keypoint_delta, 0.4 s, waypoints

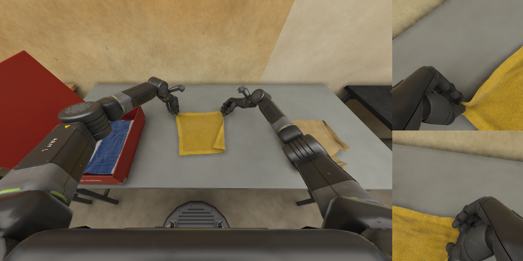R 164 559 557, -60 78 -19, -11 15 98, 26, tips 15 26 124, 21 67 125, 4 67 125, -13 68 121, -28 70 109. L -115 558 551, 16 95 -28, -10 -27 -96, 0, tips 15 -43 124, 21 -51 126, 4 -49 126, -13 -47 122, -28 -49 109. Base. Head 0 52. Camera 600, 0 80 60, 100 0 0

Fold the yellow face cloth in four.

R511488500515517514514509524t500500500i500500500m500500500r500500500l500499500 L500500500t506461476i497525487m501512492r500500500l500500500 B500500500 E500500
